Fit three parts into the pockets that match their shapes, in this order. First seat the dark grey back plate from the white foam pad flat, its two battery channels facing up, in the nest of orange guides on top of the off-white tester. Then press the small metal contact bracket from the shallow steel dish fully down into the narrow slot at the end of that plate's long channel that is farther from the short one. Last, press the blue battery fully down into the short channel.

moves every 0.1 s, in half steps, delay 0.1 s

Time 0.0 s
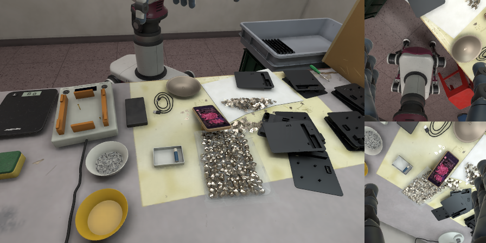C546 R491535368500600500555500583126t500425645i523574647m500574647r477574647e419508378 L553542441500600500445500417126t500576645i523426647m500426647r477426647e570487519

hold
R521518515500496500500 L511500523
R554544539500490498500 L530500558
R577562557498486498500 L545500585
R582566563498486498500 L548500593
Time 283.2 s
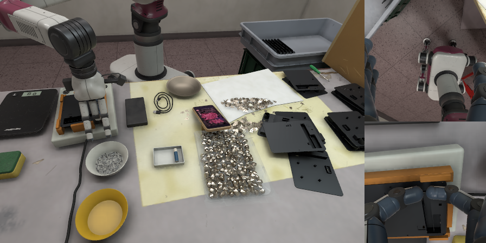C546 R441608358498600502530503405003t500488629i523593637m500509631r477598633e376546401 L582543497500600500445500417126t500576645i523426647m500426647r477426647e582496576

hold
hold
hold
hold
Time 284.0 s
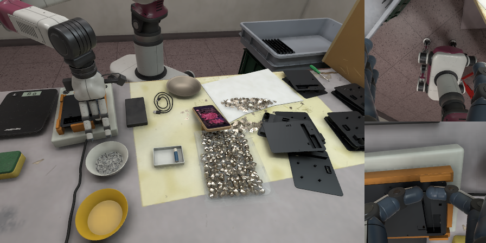C546 R441608358498600502530503405003t500488629i523593637m500509631r477598633e376546401 L582543497500600500445500417126t500576645i523426647m500426647r477426647e582496576

hold
hold
hold
hold
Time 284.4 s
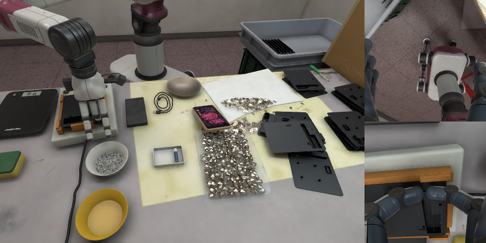C546 R441608358498600502530503405003t500488629i523593637m500509631r477598633e376546401 L582543497500600500445500417126t500576645i523426647m500426647r477426647e582496576

hold
hold
hold
hold
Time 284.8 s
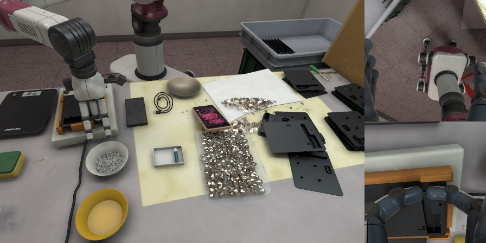C546 R441608358498600502530503405003t500488629i523593637m500509631r477598633e376546401 L582543497500600500445500417126t500576645i523426647m500426647r477426647e582496576

hold
hold
hold
hold
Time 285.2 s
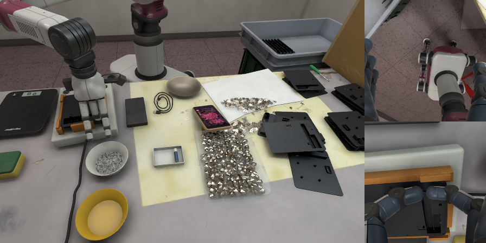C546 R441608358498600502530503405003t500488629i523593637m500509631r477598633e376546401 L582543497500600500445500417126t500576645i523426647m500426647r477426647e582496576

hold
hold
hold
hold
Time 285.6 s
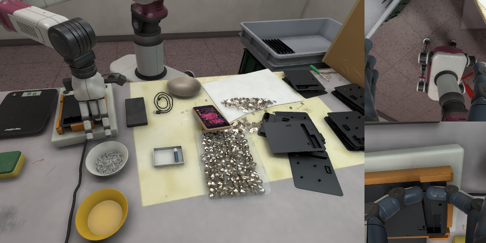C546 R441608358498600502530503405003t500488629i523593637m500509631r477598633e376546401 L582543497500600500445500417126t500576645i523426647m500426647r477426647e582496576

hold
hold
hold
hold
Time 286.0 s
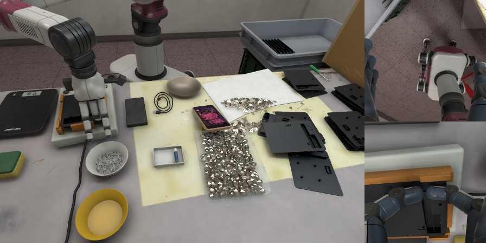C546 R441608358498600502530503405003t500488629i523593637m500509631r477598633e376546401 L582542497500600500445500417126t500576645i523426647m500426647r477426647e582496576

hold
hold
hold
hold
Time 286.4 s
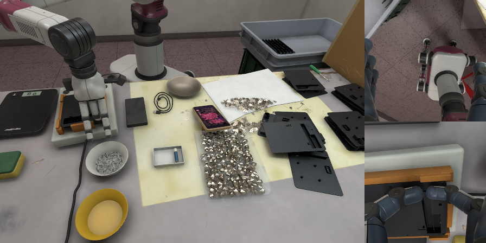C546 R441608358498600502530503405003t500488629i523593637m500509631r477598633e376546401 L582542497500600500445500417126t500576645i523426647m500426647r477426647e582496576

hold
hold
hold
hold
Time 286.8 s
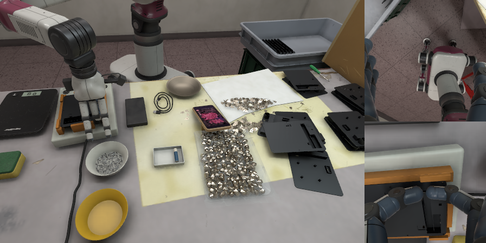C546 R441608358498600502530503405003t500488629i523593637m500509631r477598633e376546401 L582542497500600500445500417126t500576645i523426647m500426647r477426647e582496576

R500500500
hold
hold
hold
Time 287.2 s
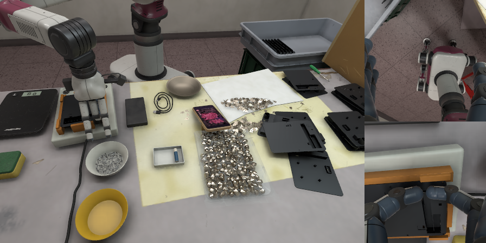C546 R441608358498600502530503405003t500488630i523593637m500509631r477598633e376546401 L582542497500600500445500417126t500576645i523426647m500426647r477426647e582496576

Ri500504497m500497498
Rt500501499i500502498m500499499
Rt500499500i500499500m500501500
Rt500498500i500499501m500502500
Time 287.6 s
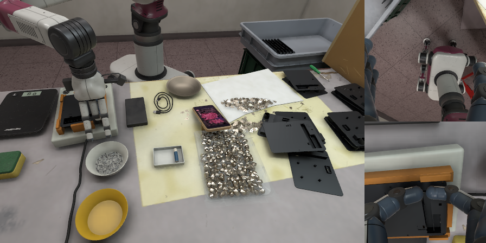C546 R441608358498600502530503405004t500488629i523591639m500509631r477598633e376546401 L582542497500600500445500417126t500576645i523426647m500426647r477426647e582496576

Rt500497500m500503500
Rt500497500m500503500
hold
Rm500502500
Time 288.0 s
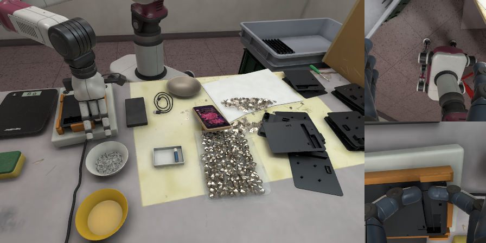C546 R441608358498600502530503405009t500485629i523593637m500512631r477598633e376546401 L582542497500600500445500417126t500576645i523426647m500426647r477426647e582496576

Rt500499500
hold
R500502500
hold
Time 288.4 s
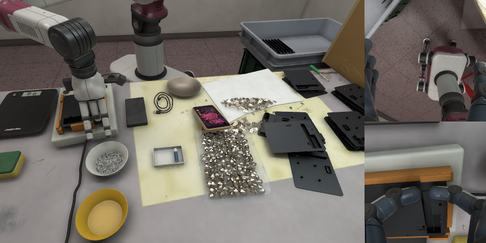C546 R441608358498600502530503405010t500485629i523593637m500513630r477598633e376546401 L582542497500600500445500417126t500576645i523426647m500426647r477426647e582496576

hold
Rm500500501
hold
hold
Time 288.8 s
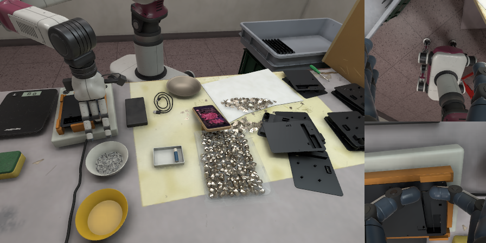C546 R441608358498600502530503405010t500485629i523593637m500513630r477598633e376546401 L582543497500600500445500417126t500576645i523426647m500426647r477426647e582496576

hold
hold
hold
hold
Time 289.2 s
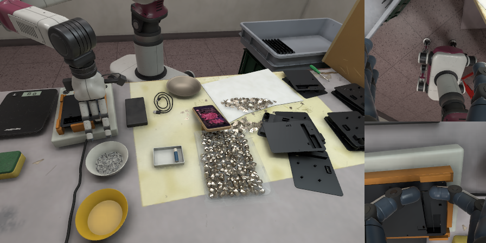C546 R441608358498600502530503405010t500485629i523593637m500513631r477598633e376546401 L582543497500600500445500417126t500576645i523426647m500426647r477426647e582496576

hold
Rm500501501
hold
hold
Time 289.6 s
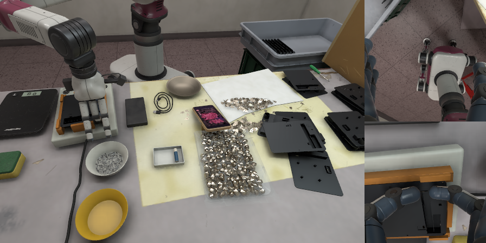C546 R441608358498600502530503405010t500485629i523593637m500513631r477598633e376546401 L582543497500600500445500417126t500576645i523426647m500426647r477426647e582496576

hold
hold
hold
hold
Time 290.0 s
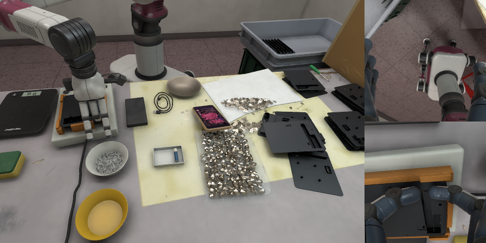C546 R441608358498600502530503405010t500485629i523593637m500513631r477598633e376546401 L582543497500600500445500417126t500576645i523426647m500426647r477426647e582496576

hold
hold
Rm500501502
hold
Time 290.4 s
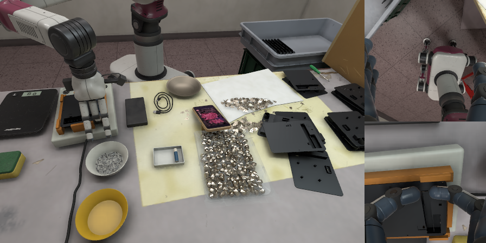C546 R441608358498600502530503405011t500485629i523593637m500513631r477598633e376546401 L582543497500600500445500417126t500576645i523426647m500426647r477426647e582496576

hold
hold
hold
hold
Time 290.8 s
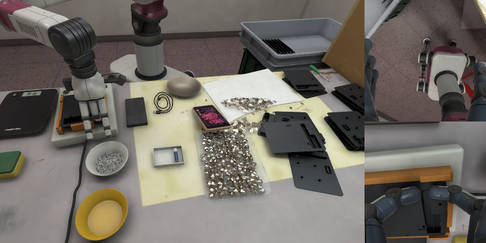C546 R441608358498600502530503405010t500485629i523593637m500512631r477598633e376546401 L582543497500600500445500417126t500576645i523426647m500426647r477426647e582496576

hold
R500498500
R498494500
R496494504
